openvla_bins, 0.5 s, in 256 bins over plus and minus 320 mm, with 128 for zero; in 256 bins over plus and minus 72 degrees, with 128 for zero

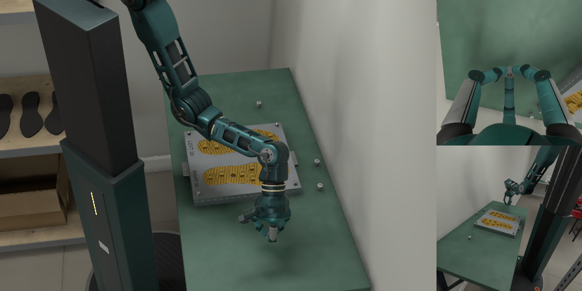R 140 237 1580, 0 72 70, -2 -70 72, 11, tips 0 -13 153, 13 7 152, -13 7 153. Base. Camera 1339, 0 -71 -70

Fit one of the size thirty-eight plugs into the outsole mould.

121 109 135 126 190 174 0 128 129 128 127 128 127 129 127 127 128 128 128
